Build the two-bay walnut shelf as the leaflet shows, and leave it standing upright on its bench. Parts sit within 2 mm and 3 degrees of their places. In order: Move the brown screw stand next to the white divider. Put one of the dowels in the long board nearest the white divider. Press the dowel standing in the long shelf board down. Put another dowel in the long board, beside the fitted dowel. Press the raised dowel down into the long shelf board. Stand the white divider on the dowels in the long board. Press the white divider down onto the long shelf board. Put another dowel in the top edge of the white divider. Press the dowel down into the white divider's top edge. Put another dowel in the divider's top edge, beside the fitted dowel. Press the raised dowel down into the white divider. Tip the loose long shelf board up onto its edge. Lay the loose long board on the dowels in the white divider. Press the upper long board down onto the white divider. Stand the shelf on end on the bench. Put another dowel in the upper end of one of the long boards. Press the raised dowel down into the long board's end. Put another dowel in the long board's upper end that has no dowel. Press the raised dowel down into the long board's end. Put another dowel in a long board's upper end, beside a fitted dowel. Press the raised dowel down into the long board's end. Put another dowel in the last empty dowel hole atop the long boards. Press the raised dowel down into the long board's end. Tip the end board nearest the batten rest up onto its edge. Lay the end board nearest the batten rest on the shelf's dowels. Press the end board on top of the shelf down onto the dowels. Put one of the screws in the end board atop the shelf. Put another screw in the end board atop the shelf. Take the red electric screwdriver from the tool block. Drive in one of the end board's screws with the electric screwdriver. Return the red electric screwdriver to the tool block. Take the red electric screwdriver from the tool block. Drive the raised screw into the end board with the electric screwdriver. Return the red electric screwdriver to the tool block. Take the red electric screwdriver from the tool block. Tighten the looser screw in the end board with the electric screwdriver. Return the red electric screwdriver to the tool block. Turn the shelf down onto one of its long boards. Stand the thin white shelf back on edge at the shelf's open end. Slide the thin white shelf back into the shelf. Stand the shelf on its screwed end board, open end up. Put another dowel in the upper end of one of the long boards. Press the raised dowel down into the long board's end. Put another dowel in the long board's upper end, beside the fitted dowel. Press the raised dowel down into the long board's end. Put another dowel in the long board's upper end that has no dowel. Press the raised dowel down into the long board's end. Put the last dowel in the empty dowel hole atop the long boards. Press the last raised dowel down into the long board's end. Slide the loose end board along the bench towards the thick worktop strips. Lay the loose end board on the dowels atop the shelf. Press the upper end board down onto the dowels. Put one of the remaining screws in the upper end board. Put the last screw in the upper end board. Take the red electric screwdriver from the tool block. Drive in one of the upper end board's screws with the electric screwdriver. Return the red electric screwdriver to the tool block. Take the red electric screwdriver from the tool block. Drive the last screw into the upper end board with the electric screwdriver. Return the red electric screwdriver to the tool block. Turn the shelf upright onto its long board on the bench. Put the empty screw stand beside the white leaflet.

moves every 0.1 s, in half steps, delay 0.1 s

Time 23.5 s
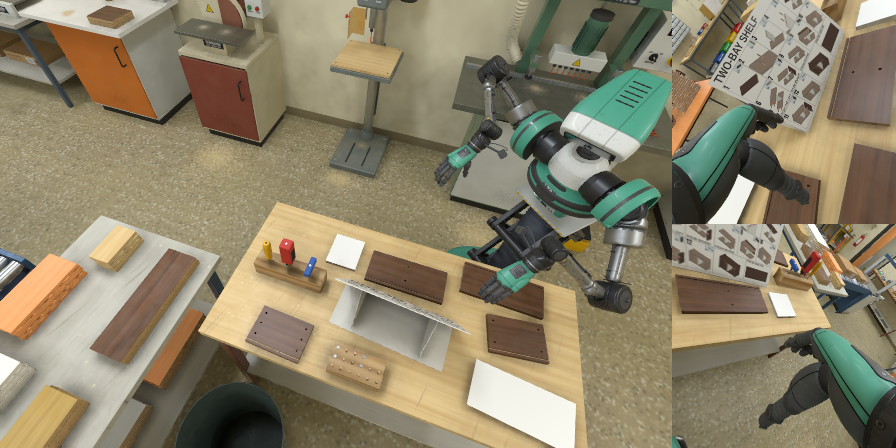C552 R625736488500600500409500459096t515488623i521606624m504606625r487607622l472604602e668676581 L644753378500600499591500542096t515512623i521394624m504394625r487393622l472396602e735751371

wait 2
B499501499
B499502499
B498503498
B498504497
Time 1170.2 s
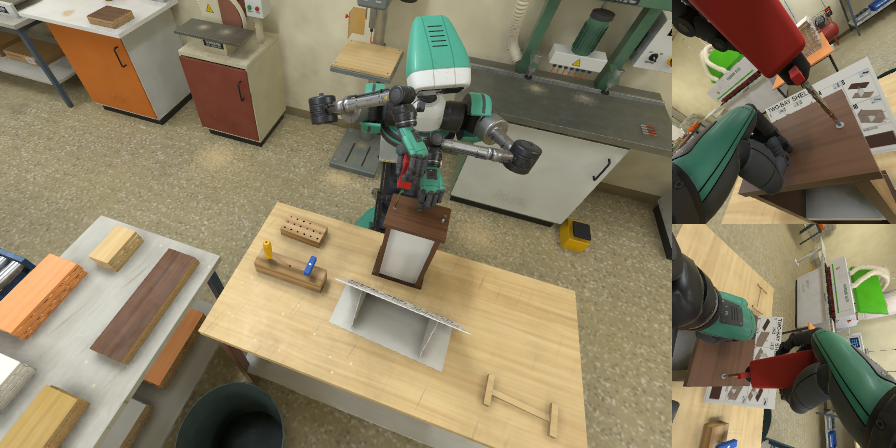C552 R560677432472592472568499427026t504531621i528578626m504566624r488562621l473565609e497675504 L580713429496594466506534594000t521456580i517449625m506457574r490460566l478461560e667692470

hold
Li499494501
R492522487
hold
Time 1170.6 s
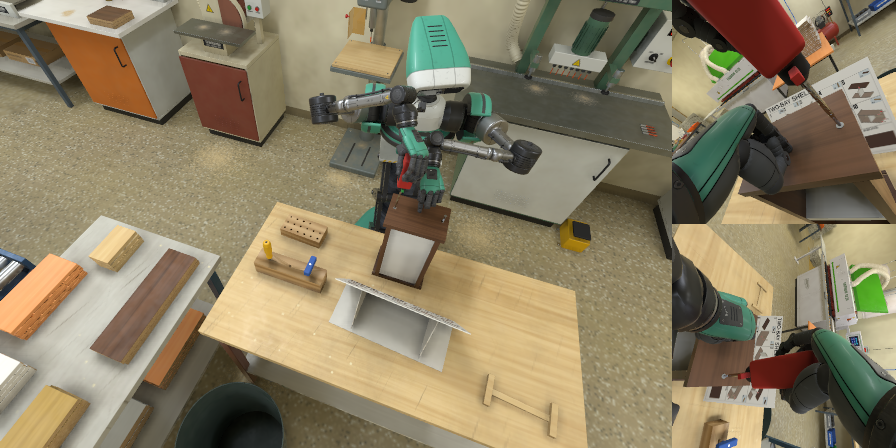C552 R560677432472592472569499427025t503532621i529577626m504566624r488562621l473565609e497675504 L580713429496594466506534594000t521456580i517449625m506457574r490460566l478461560e667692470

hold
hold
hold
hold
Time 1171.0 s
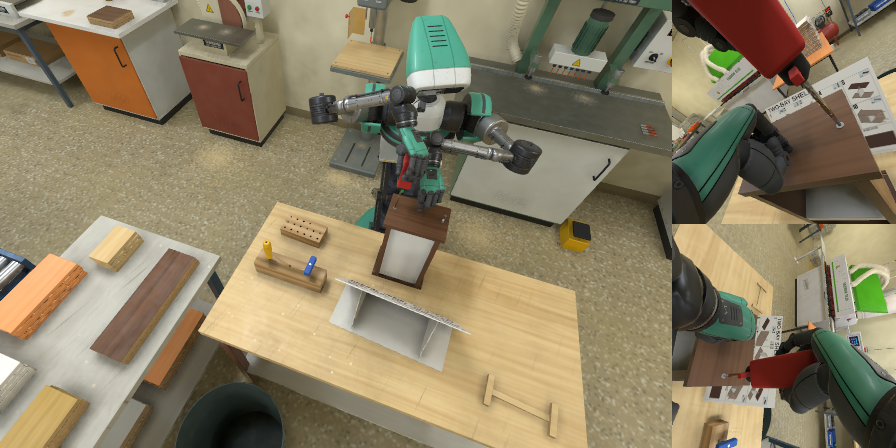C552 R560677432471592472568499427026t504531621i528578626m504566623r488562621l473565609e497675504 L580713429496594466506534594000t521456580i517449625m506457574r490460566l478461560e667692470

hold
hold
hold
R492522487
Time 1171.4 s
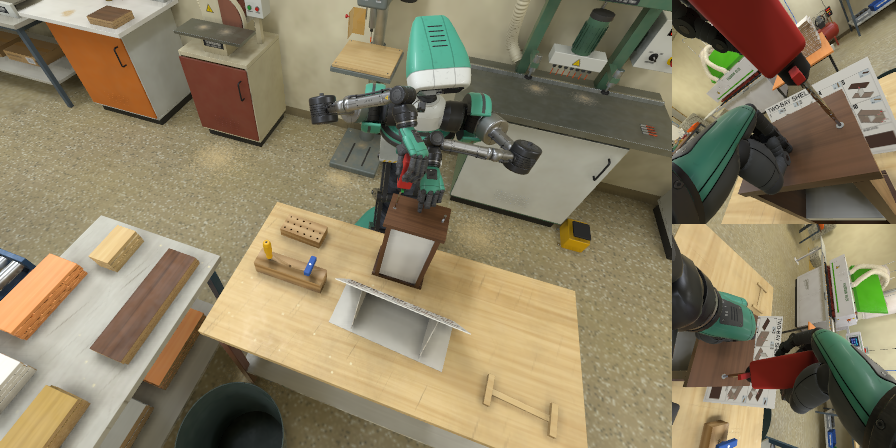C552 R560677432472592472569499427025t502532620i529577626m504566624r488562621l473565609e497675504 L580713429496594466506534594000t521456580i517449625m506457574r490460566l478461560e667692470

hold
Rt518540479 Li499494501
R493522489
hold
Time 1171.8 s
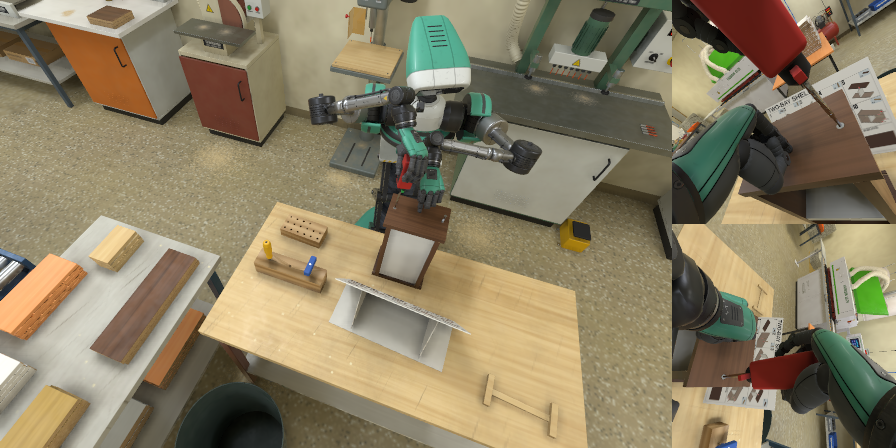C552 R560677432473592472569498428025t502532620i528577626m504566623r488562621l473565609e497675504 L580713429496594466505534594000t521456580i517449625m506457574r490460566l478461560e668692470

hold
R492522487
hold
hold
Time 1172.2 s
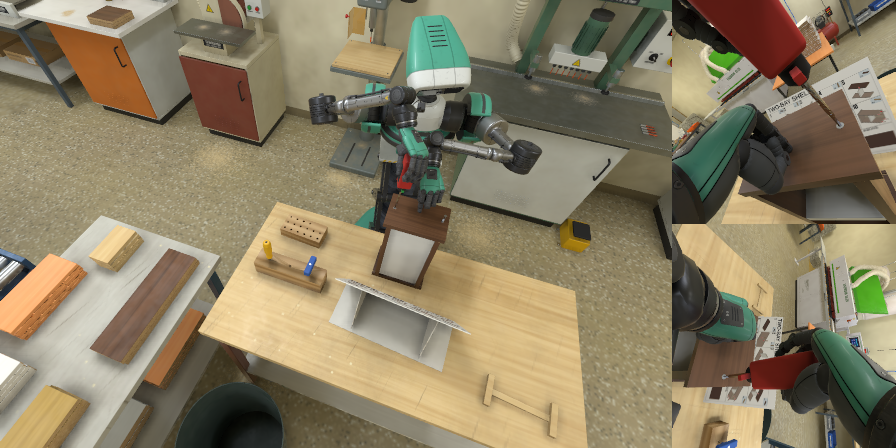C552 R560677432472592472569499428025t501532620i529577625m504567623r488562621l473565609e497675504 L580713429496594466506534594000t521456580i517449625m506457574r490460566l478461560e667692470

hold
R491522489
hold
R493522489
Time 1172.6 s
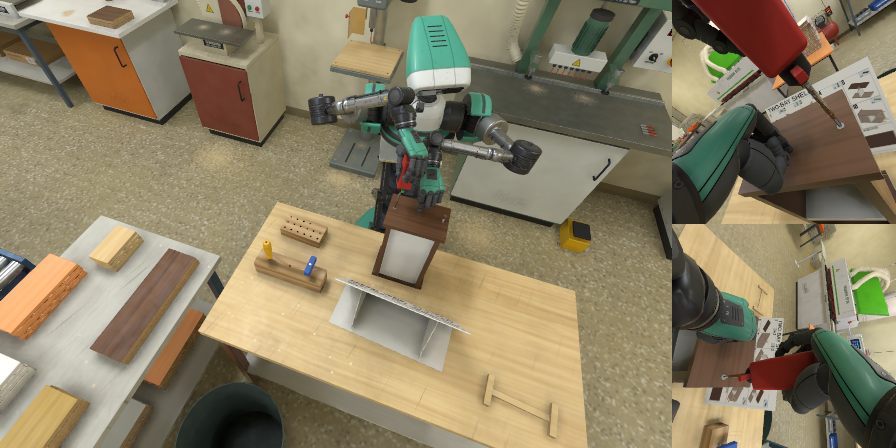C552 R560678432473592472570498428025t501532620i529577625m504567623r488562621l473565609e497675504 L580713429496594466506534594000t521456580i517449625m506457574r490460566l478461560e667692470

hold
hold
hold
R490524487
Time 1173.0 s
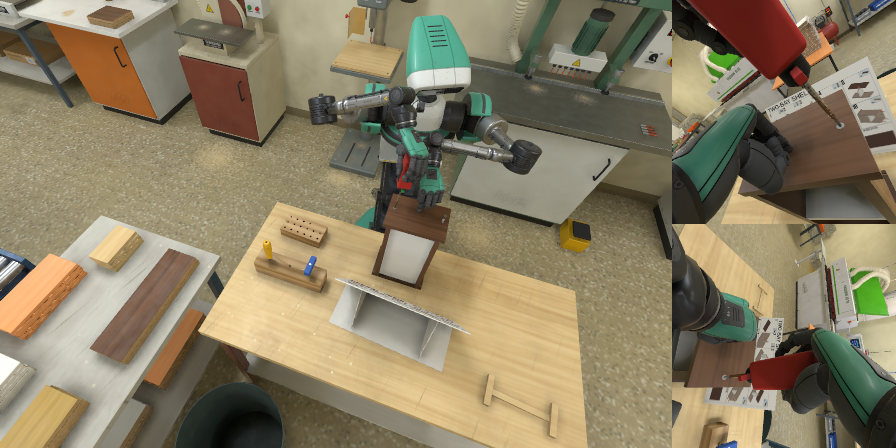C552 R560678432473592472569499428025t501532620i529577625m504567623r488562621l473565609e497675504 L580713429496594466506534594000t521456580i517449625m506457574r490460566l478461560e667692470

hold
hold
R490524485
hold
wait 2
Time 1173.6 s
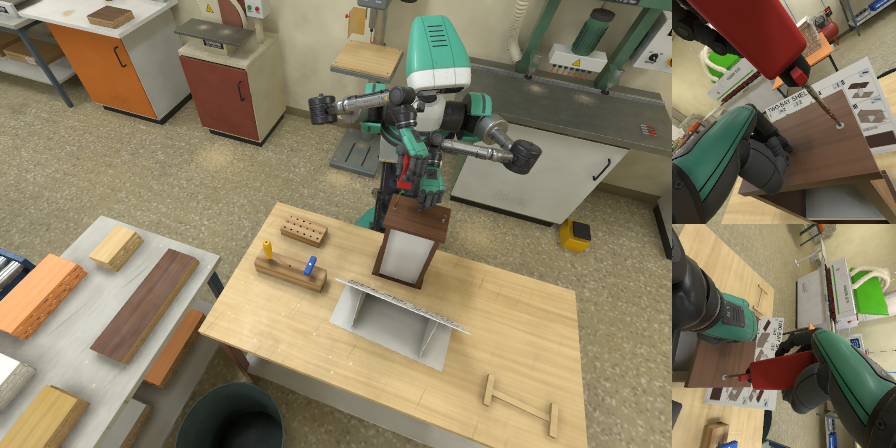C552 R560678432473592472569499428025t501532620i529577625m504567623r488562621l473565609e497675504 L580713429496594466506534594000t521456580i517449625m506457574r490460566l478461560e667692470

hold
hold
Li499495501
hold
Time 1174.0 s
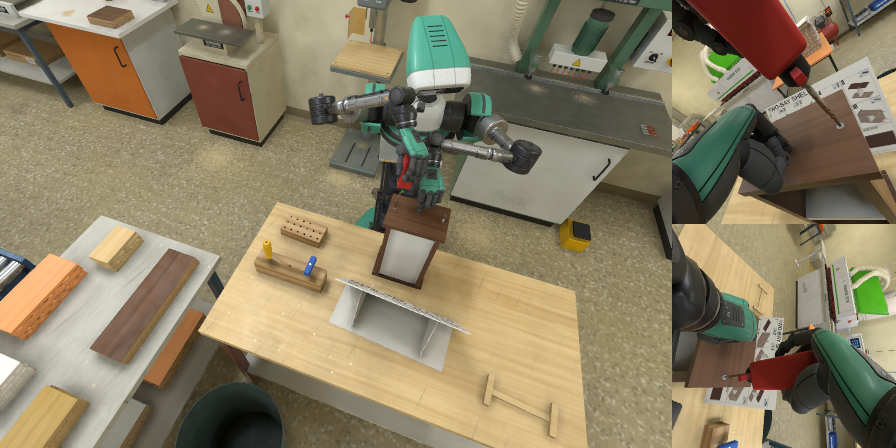C552 R560678432473592472569499428025t501532620i529577625m504566623r488562621l473565609e497675504 L580713429496594466506534594000t521456580i517449625m506457574r490460566l478461560e667692470

R490526485
hold
hold
hold
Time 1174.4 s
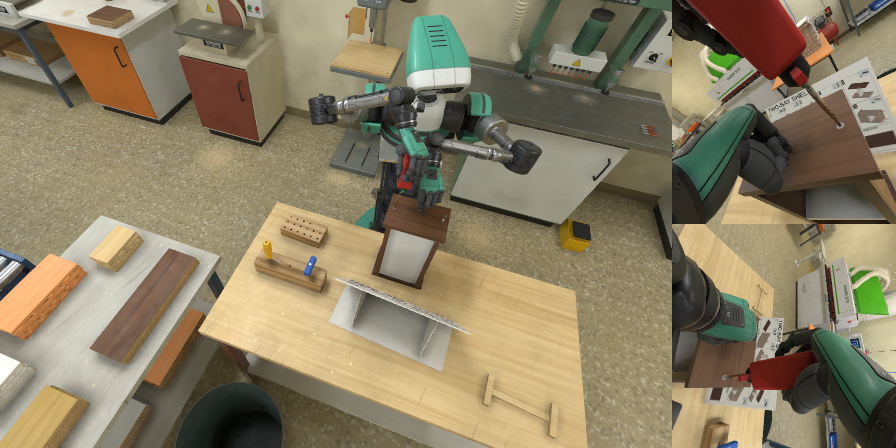C552 R560678432473592472569498428025t501532620i529577625m504566623r488562621l473565609e497675504 L580713429496594466506534594000t521456580i517449625m506457574r490460566l478461560e667692470

hold
Li500496501
hold
hold
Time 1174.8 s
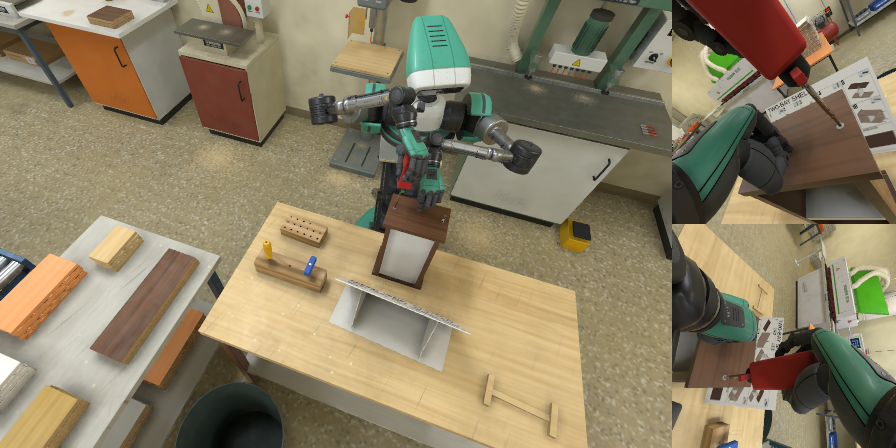C552 R560678432473592472569499428025t501532620i529577625m504566623r488562621l473565609e497675504 L580713429496594466506534594000t521456580i517449625m506457574r490460566l478461560e667692470

R492522487
R492518487 Li499496500
R494512487
R493508489
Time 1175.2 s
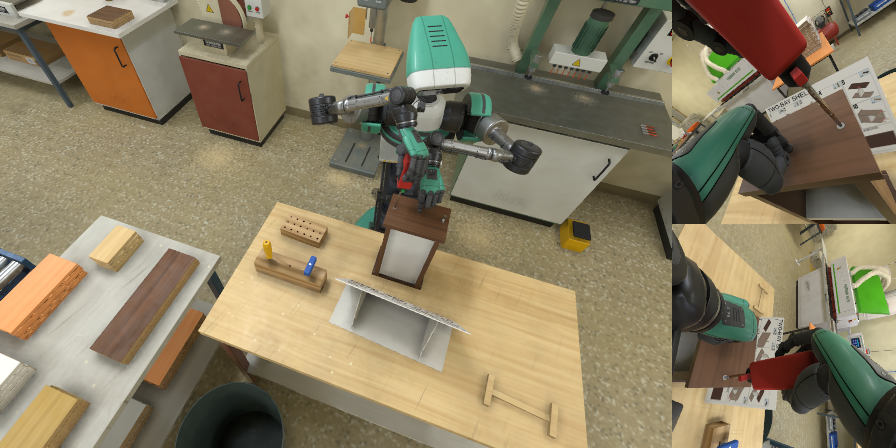C552 R560677432472592473569499428025t501532620i529577626m504566623r488562621l473565609e497675504 L580713429496594466505534594000t521456580i517450625m506457574r490460566l478461560e667692470

hold
hold
R493508491501502506500t517534484i491467490m501491497l500501500 Li499495501
R495508491501496506500t515528490i491471493m501493499r500501500
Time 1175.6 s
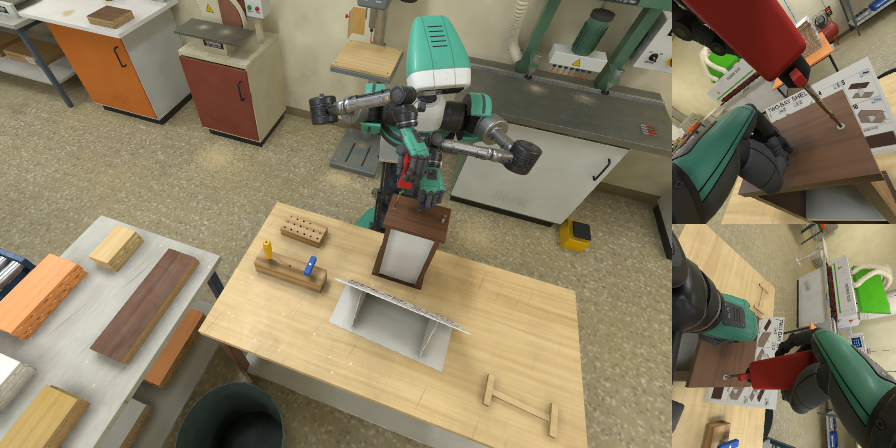C552 R560677433472592472570500428025t502532620i529577626m504566623r488562621l473565609e497675504 L580713429496594466505534594000t521456580i517450625m506457574r490460566l478461560e667692470

R493508491503490504500t514521493i492475494m501495499
R495506491501488504500t513518495i493477495m501496499 Li499494501
R495506493501488504500t512516496i493478496m501497500e493500507 Li499494501
R497508494501488504500t510515497i494479497m500498500r500499500 Li499494501
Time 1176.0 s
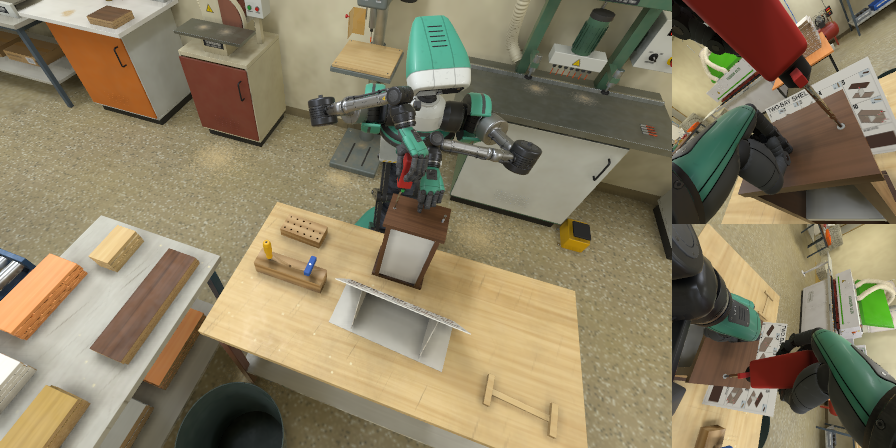C552 R560677433474592470577500436027t504530621i527578626m504566624r488563621l473566609e496676504 L580713429496594466505534594000t521456580i517450625m506457574r490460566l478461560e668692470

R497508494502486502500t509514497i495480497m500499500
R497508492502486502500t508514497i495481497m501500500
R497508492502484502500t507514497r500501500 Li499493501
R497508494502484502500t505513497i496482497 Li499493501
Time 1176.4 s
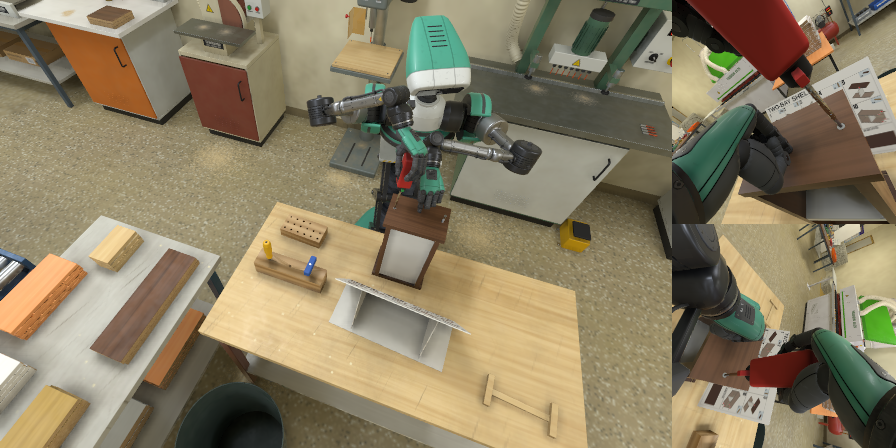C552 R560677433477592467583501445028t506529622i525578626m503566624r488562621l473566609e496677504 L580713429496594466505534594000t521456580i517450625m506457574r490460566l478461560e668692470

R497508494502484500500t504513497
R497508494502484500500t503512497
R497508492502484500500t502512497i497482497 Li499493501
R497508492502484500500t502512497m501500500
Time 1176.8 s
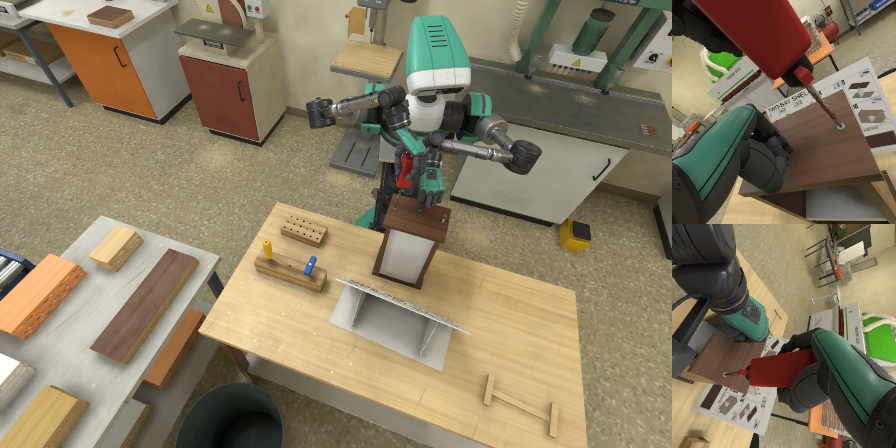C552 R560677433481592465589501455029t505529622i525578626m503566624r488563621l473566609e495679504 L580713429496594466505534594000t521456580i517450625m506457574r490460566l478461560e668692470

Rt501512497i498483497 Li499493501
Li499492501
hold
hold
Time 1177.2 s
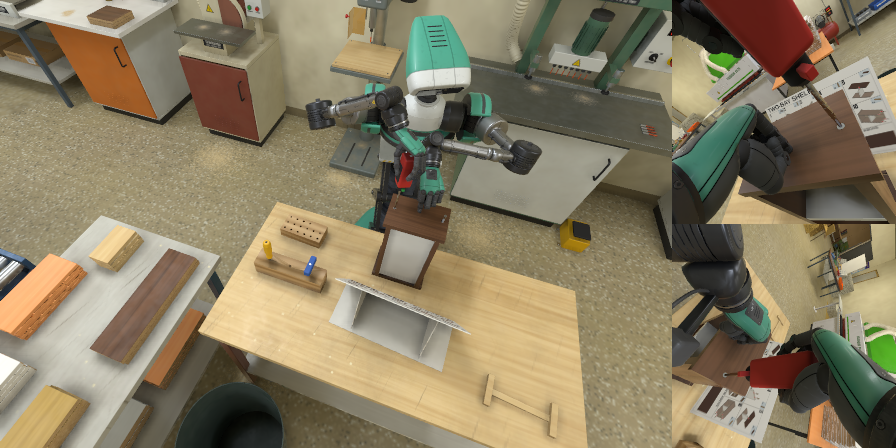C552 R560677433483592464591501459028t504529622i526578626m503566624r488563621l473566609e495679503 L580713429496594466505534594000t521456580i517450625m506457574r490460566l478461560e668692470

R499502492
R499498492
R499494492
R497488494
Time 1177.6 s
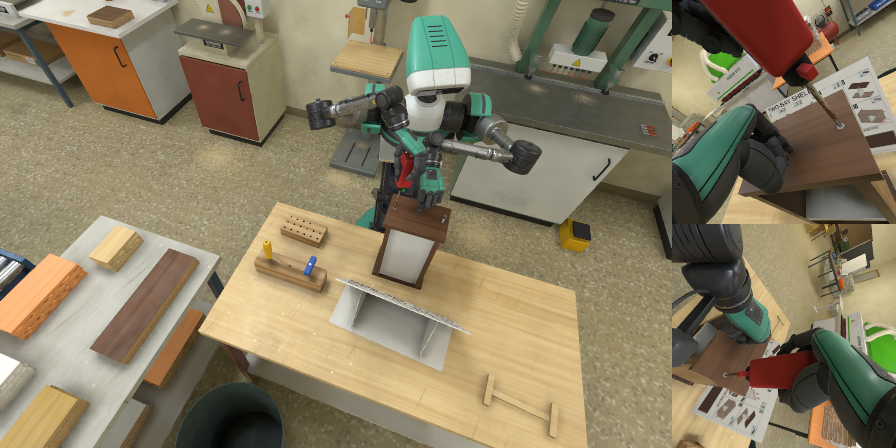C552 R560676433482592465591501459029t504528622i526577626m504566625r488563621l473566609e495679503 L580713429496594466505534594000t521456580i517450625m506457574r490460566l478461560e668692470

R497484492500500502500
R499482492
R499478490
R499476490
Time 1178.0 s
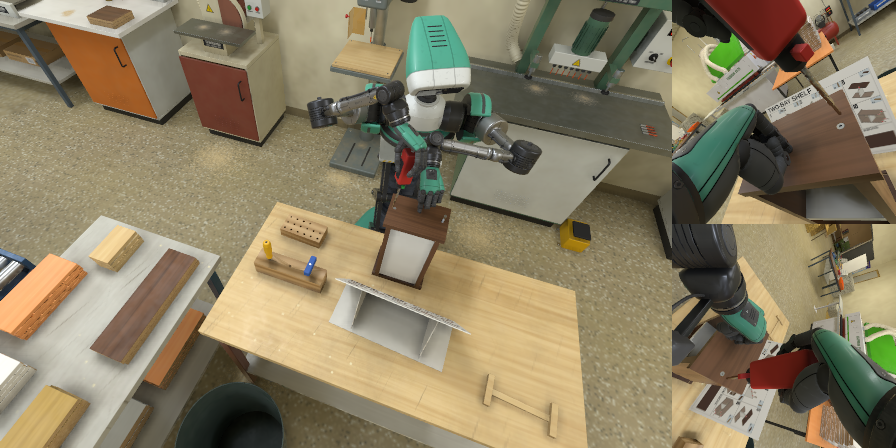C552 R560672433482592464591502459028t503528622i526577626m504566625r488563621l473566609e497677503 L580713429496594466505534594000t521456580i517450625m506457574r490460566l478461560e668692470

R499486492
R499496492
hold
Li499492501
hold
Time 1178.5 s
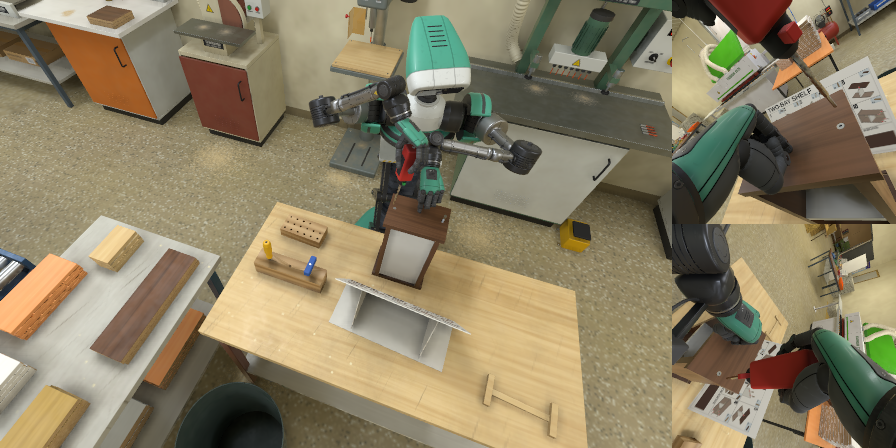C552 R560670433482591464591502459028t503528622i526577626m504566625r488563621l473566609e498676503 L580713429496594466505534594000t521456580i517449625m506457574r490460566l478461560e668692470

hold
R500504488
R498506486
R498508482
R498506484
hold
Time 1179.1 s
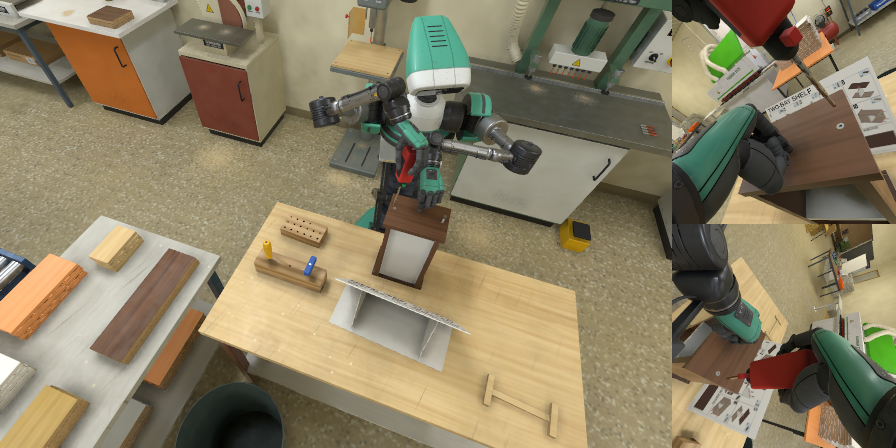C552 R560671432482592464591502459028t503528622i526577626m504566625r488563621l473566609e498676502 L580713429496594466505534594000t521456580i517449625m506457574r490460566l478461560e668692470

hold
R493480489
R481462487500502498500e509478505
R454466482500506498500e498482512
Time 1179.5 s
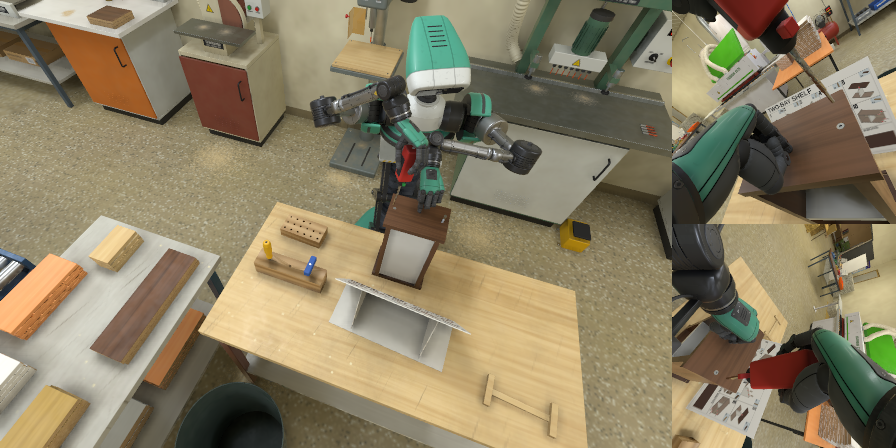C552 R558666432482592464591502458028t503528622i526577626m504566625r488563621l473566609e500674502 L580713429496594466505534594000t521456580i517449625m506457574r490460566l478461560e668692470

R425486476502508498500e484498516
R407500472502510498500
R405502469502510498500
R407502470502512498500t503511497i497486497
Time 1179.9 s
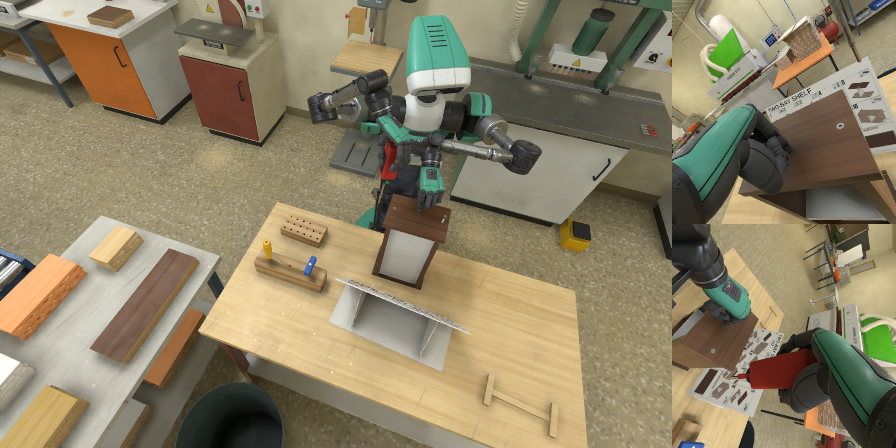C552 R541664428481592466588501452028t503528622i526577626m504566625r488563621l473566609e496674505 L580713429496594466505534594000t521456580i517449625m506457574r490460566l478461560e668692470

R409502470502512498500
R409502472502510498500
R407502472502510498500e493498509
R407502472502512498500e494494511
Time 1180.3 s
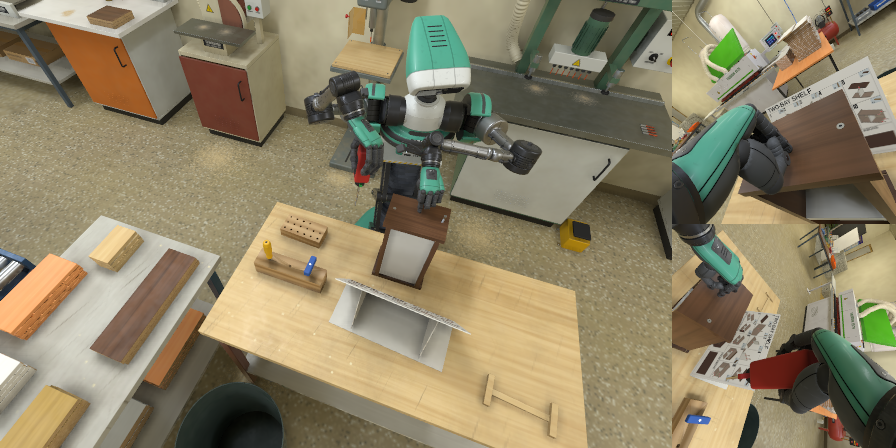C552 R521664424480593469584500445028t503528622i526577626m504566624r488563621l473566609e493675507 L580713429496594466505534594000t521456580i517449625m506457574r490460566l478461560e668692470

R409502472502512498500
R409502472502510498500
R409504470502510498500
R409506470502512498500
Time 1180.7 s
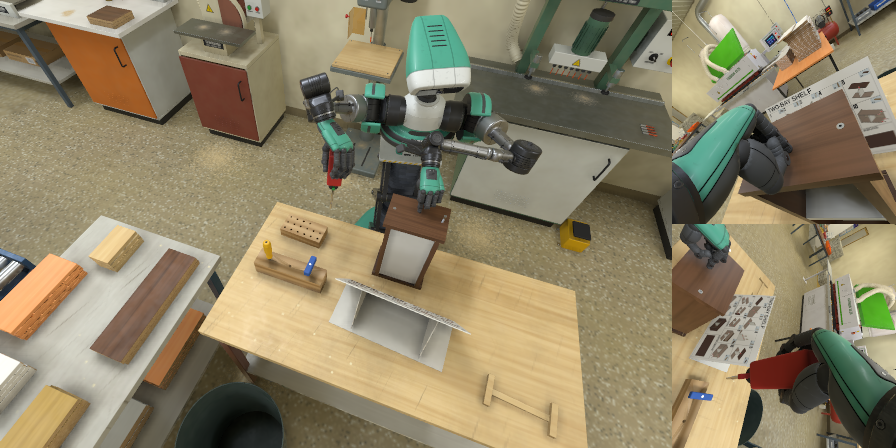C552 R502664421479594471579499439028t503528622i526577626m504566624r488563621l473566609e495674507 L580713429496594466505534594000t521456580i517449625m506457574r490460566l478461560e668692470

R411510470502510498500
R423518474502508498500
R437524475502508500500
R442530478502508500500
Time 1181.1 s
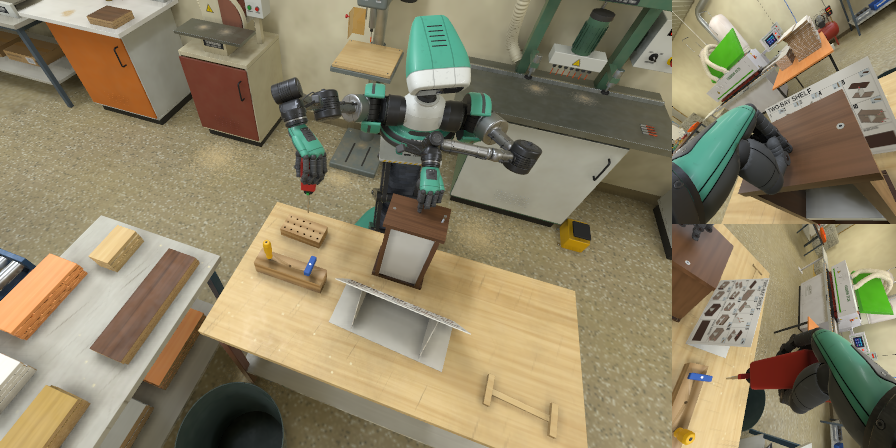C552 R485668417479594474575498434028t503528622i526577626m504566624r488563621l473566609e501670503 L580713429496594466505534594000t521456580i517449625m506457574r490460566l478461560e668692470

R446548479502508500500
R448570479502508500500
R454586480500508500500
R464590483500506498500e430568529
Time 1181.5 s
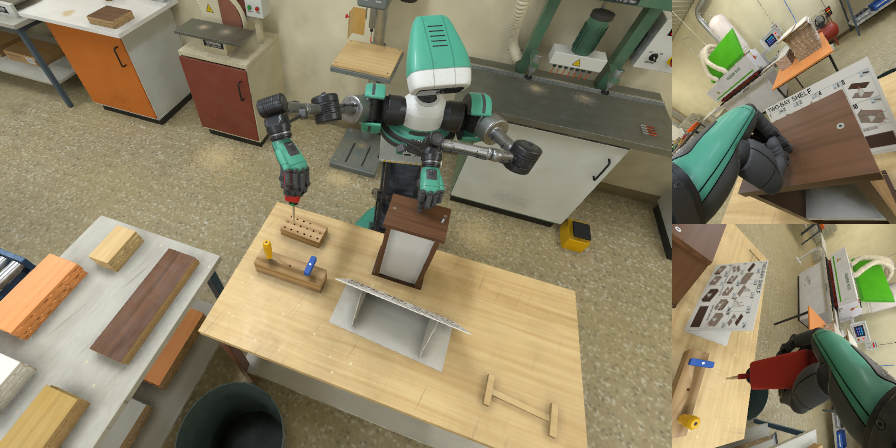C552 R474681415478594476571499429028t503528622i526577626m504566624r488563621l473566609e496677504 L580713429496594466505534594000t521456580i517449625m506457574r490460566l478461560e668692470

R478592487502504498500e443560531
R485594488502504498500
R487596488502504498500
R487594488500504498500
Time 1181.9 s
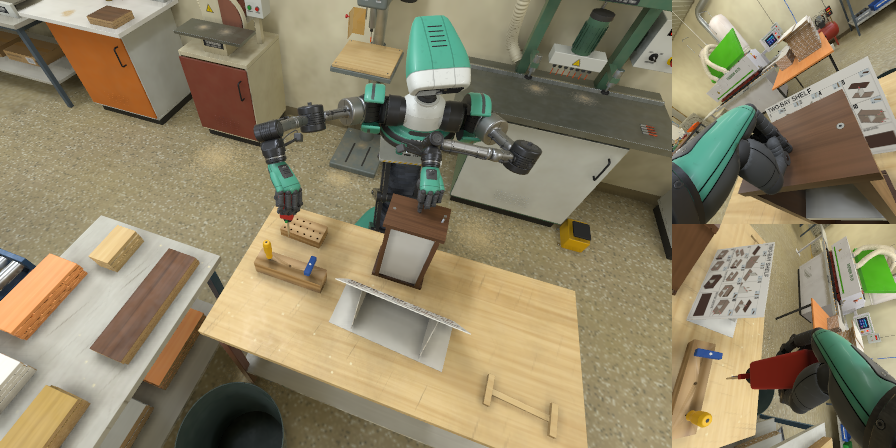C552 R470700414478595477569499427028t503528622i526577626m504566624r488563621l473566609e485690510 L580713429496594466505534594000t521456580i517449625m506457574r490460566l478461560e668692470

R489596490500504498500
R489596490503504496500
R489592490503504496500e483534522
R489588490500504498500e483528520
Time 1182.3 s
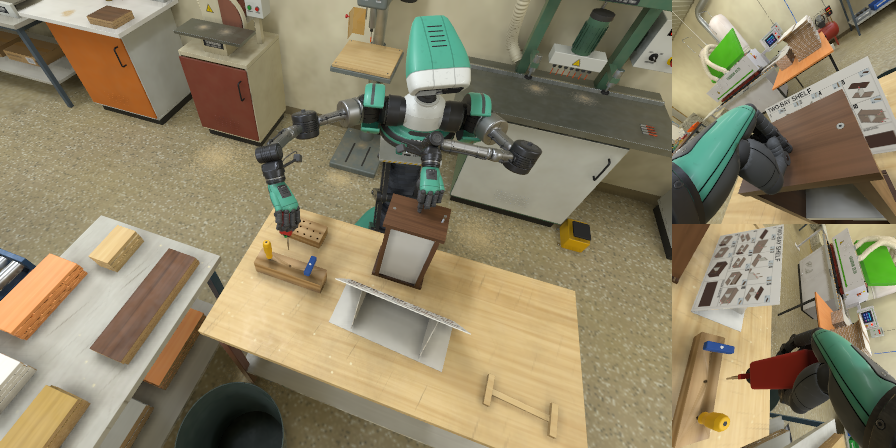C552 R468719414478595478566498425028t503528622i526577626m504566624r488563621l473566609e480699515 L580713429496594466505534594000t521456580i517449625m506457574r490460566l478461560e668692470

R493580491
R497572492
R499562492
R499552492
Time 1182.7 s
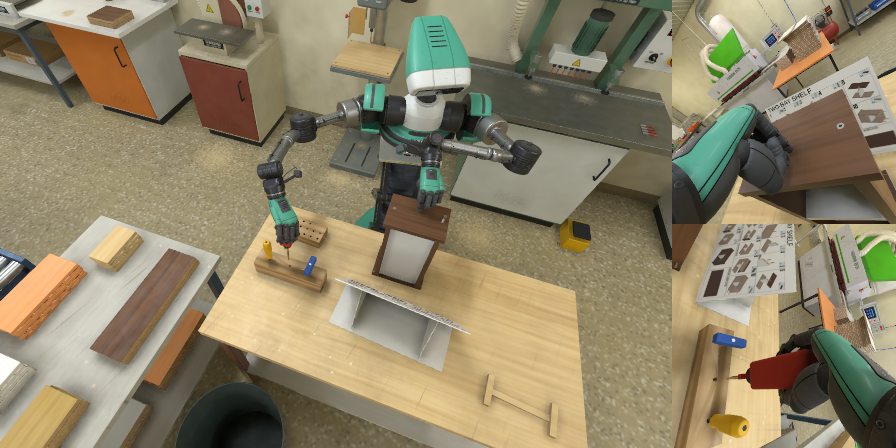C552 R467734413478595478565498424028t503528622i526577626m504566624r488563621l473566609e478705518 L580713429496594466505534594000t521456580i517449625m506457574r490460566l478461560e668692470

R499532494
hold
hold
R499502492
hold
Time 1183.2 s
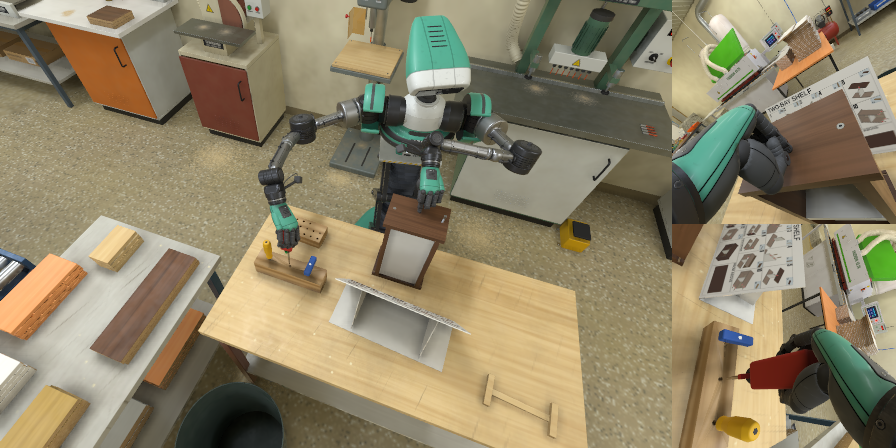C552 R467738413478595478565497424028t503528622i526577626m504566624r488563621l473566609e477706519 L580713429496594466505534594000t521456580i517449625m506457574r490460566l478461560e668692470

R499504492
R501512494
R501522496
R501526496
R501524496
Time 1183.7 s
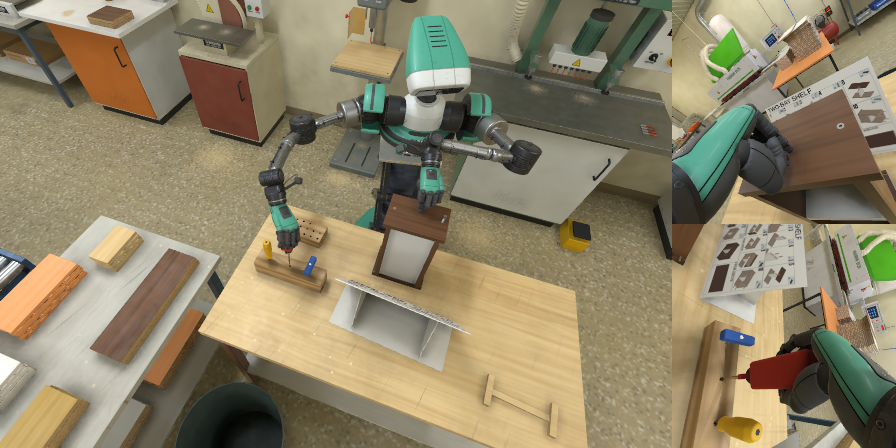C552 R467741414478595478565498424028t503528622i526577626m504566624r488563621l473566609e477707520 L580713429496594466505534594000t521456580i517449625m506457574r490460566l478461560e668692470

R501520494500500500500
R501516494
R499516494
R499516494
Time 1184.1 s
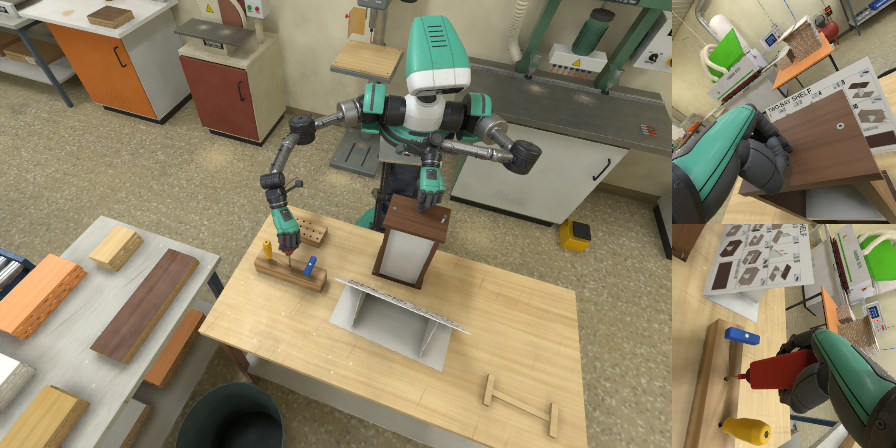C552 R467744414478595478565497424028t503528622i526577626m504566624r488563621l473566609e476708521 L580713429496594466505534594000t521456580i517449625m506457574r490460566l478461560e668692470

R499516492
R499516492
hold
R499506494
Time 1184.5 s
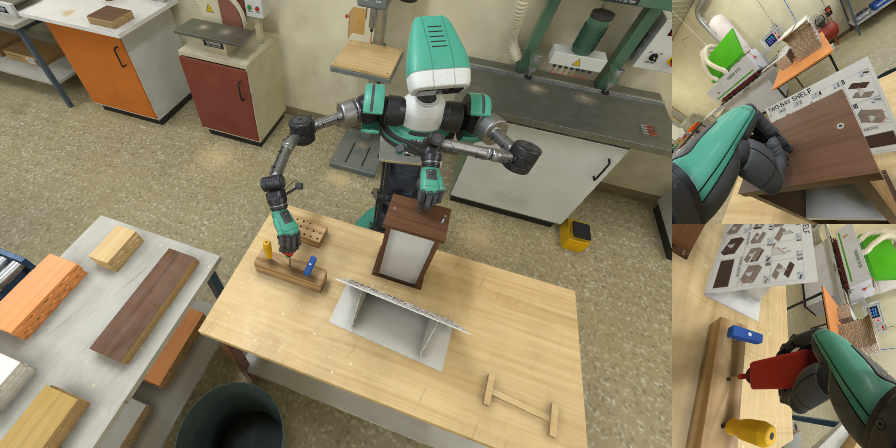C552 R467747414478595478565497424028t503528622i526577626m504566624r488563621l473566609e476709521 L580713429496594466505534594000t521456580i517449625m506457574r490460566l478461560e668692470

hold
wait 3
R501504494
hold
hold
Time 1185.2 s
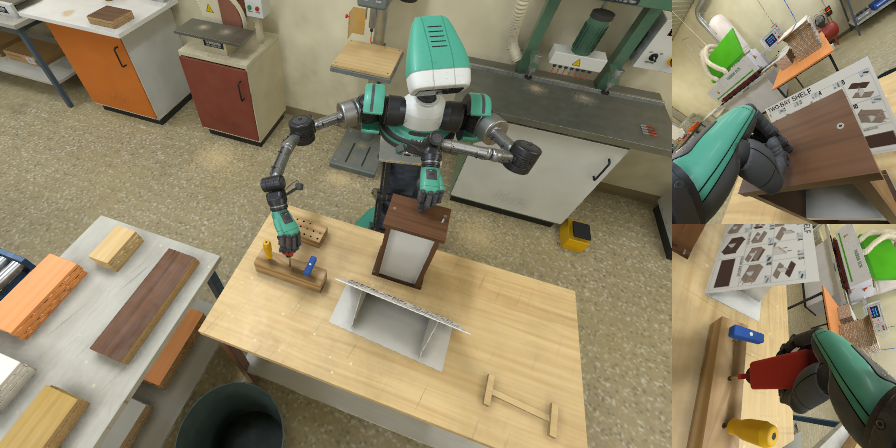C552 R467747414478595478565497424028t503528622i526577626m504566624r488563621l473566609e476709521 L580713429496594466505534594000t521456580i517449625m506457574r490460566l478461560e668692470

R499504494
R499516494
R499530494
R501540492
R501542492
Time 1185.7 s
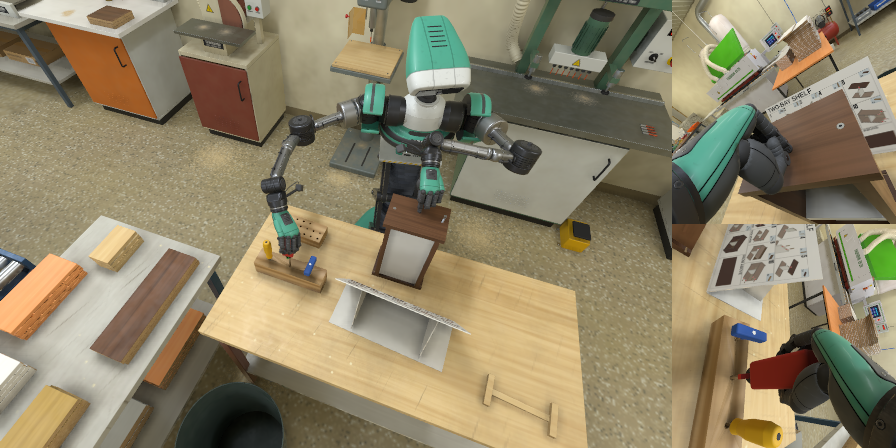C552 R467751414478595478565497424028t503528622i526577626m504566624r488563621l473566609e476711522 L580713429496594466505534594000t521456580i517449625m506457574r490460566l478461560e668692470

R501544492
R499542494e500504502
R499526494
R499512496
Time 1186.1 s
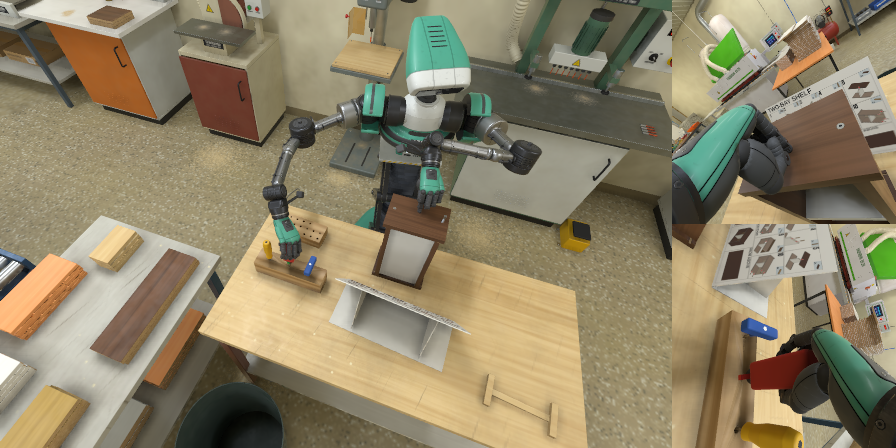C552 R467759414478595478565497424028t503528621i526577626m504566624r488563621l473566609e476712522 L580713429496594466505534594000t521456580i517449625m506457574r490460566l478461560e668692470

hold
Rm500498499
R499508494t503508498i497490498m500499499
Rt501503500i499496500
R499506494t500499500i500501500m500501500
Rt500499500i500501500m500502501r500502500l500502500
Rt500498500i500501500m501502501r500503500l500503500
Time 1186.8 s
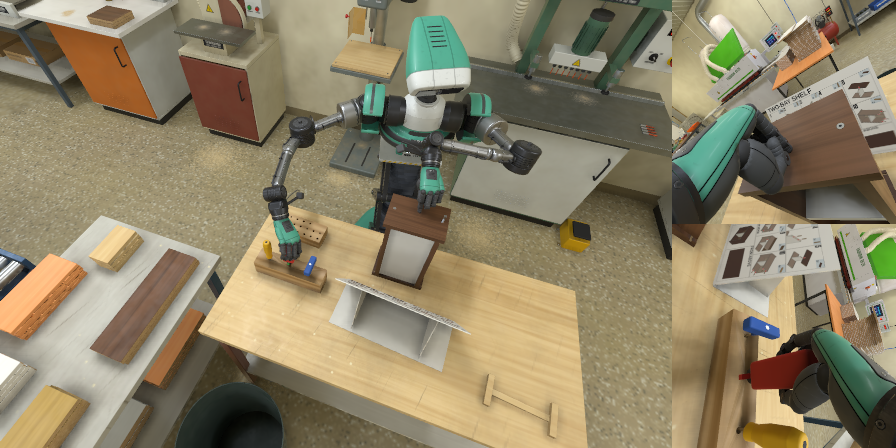C552 R467759414478595478565497424031t502527621i526579626m503567624r488563621l473566609e476712522 L580713429496594466505534594000t521456580i517449625m506457574r490460566l478461560e668692470

Rt500498500i500502500m501503500r500504500l500504500
Rt502493501i500505500m501508500r500508500l500507500
Rt507486502i498511499m500516500r500515501l500515500
Rt509485502i496509499m500519500r500516501l500517500
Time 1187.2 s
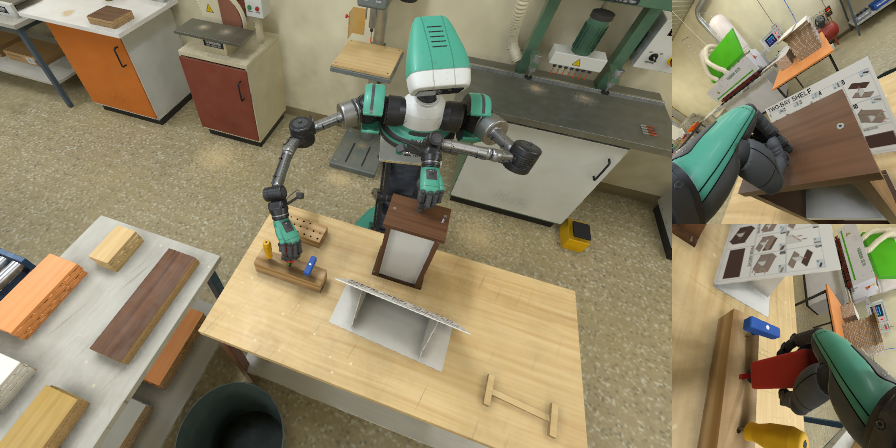C552 R467759414478595478565497424040t503523622i526582626m504574625r487570621l473573609e476712522 L580713429496594466505534594000t521456580i517449625m506457574r490460566l478461560e668692470

Rt509489501i496504499m500510500r500513500
Rt506494501i497498500m500502500 Li499493501
R499504494500492502500i498496500 Li499493501
R501504494497484504500 Li499493501
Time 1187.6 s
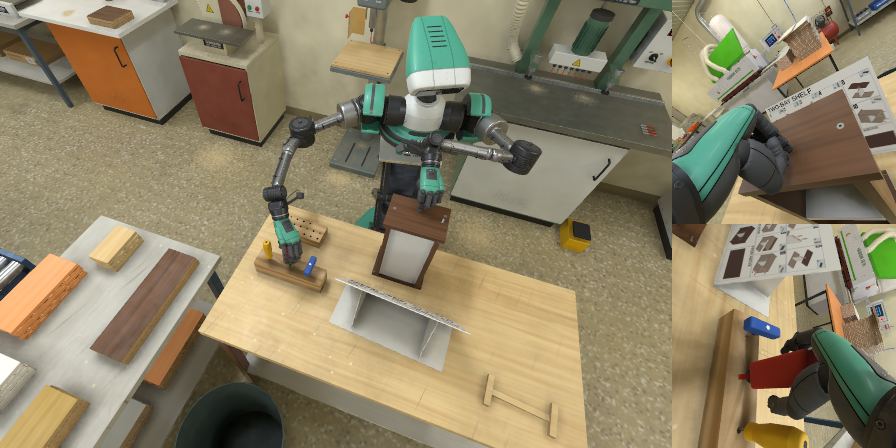C552 R467759414478595478566497425063t513509624i522588625m504587625r487586621l473588609e476712522 L580713429496594466505534594000t521456580i517449625m506457574r490460566l478461560e668692470

R501504494497478504500t501500500 Li499493501
R501506494497476504500t501500500 Li499493501
R499506494497476504500 Li499493501
R499506496497476504500 Li499493501
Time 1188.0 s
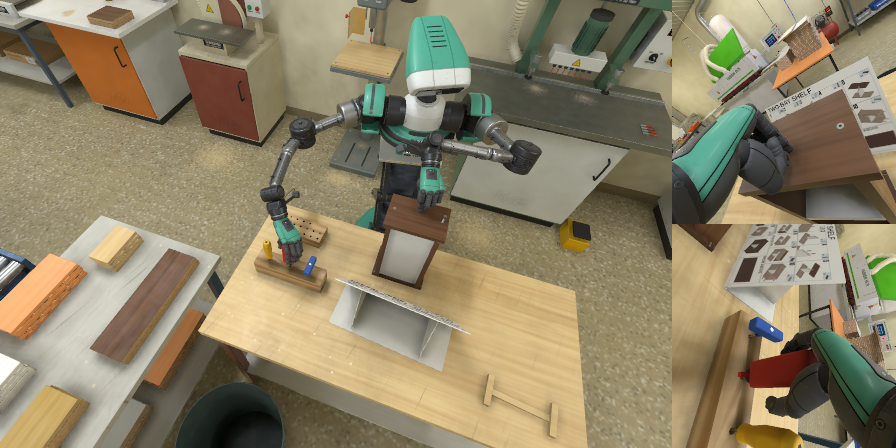C552 R468759415479594472577498436062t515509624i521586625m504586625r487586621l473588609e477713520 L580713429496594466505534594000t521456580i517449625m506457574r490460566l478461560e668692470

R501506496497474504500 Li499493501
R501504494497474506500 Li499493501
R499504494497476506500 Li499493501
R499504494496476503500 Li499493501
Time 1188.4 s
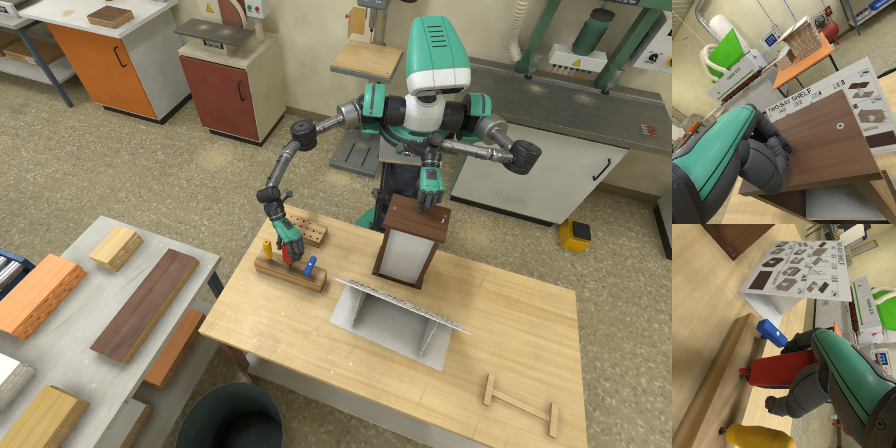C552 R468759415482592465588499452062t515509624i521586625m504586625r487586621l473588609e479714518 L580713429496594466505534594000t521456580i517449625m506457574r490460566l478461560e668692470

R499504496497478504500 Li499493501
R501504496499482504500 Li499493501
R501504492500490502500
R499506492500496500500
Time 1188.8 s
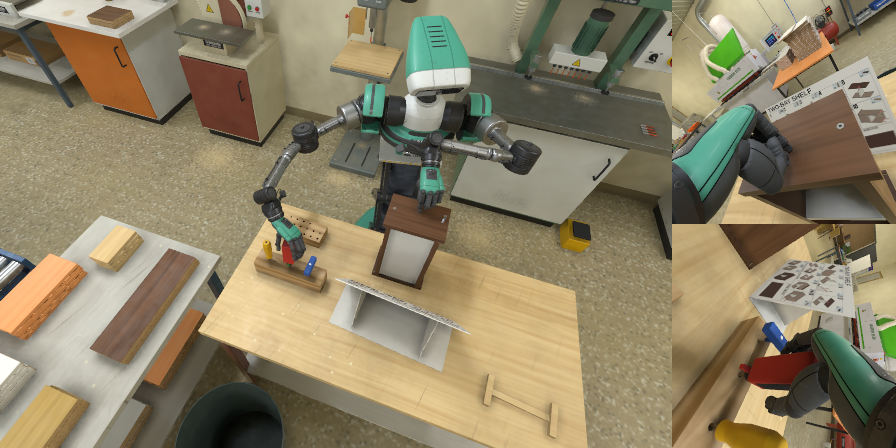C552 R468759415485591461594501465062t515509624i521586625m504586625r487586621l473588609e480714516 L580713429496594466505534594000t521456580i517449625m506457574r490460566l478461560e668692470

hold
hold
R501506494502500502500
R505506495501500506500
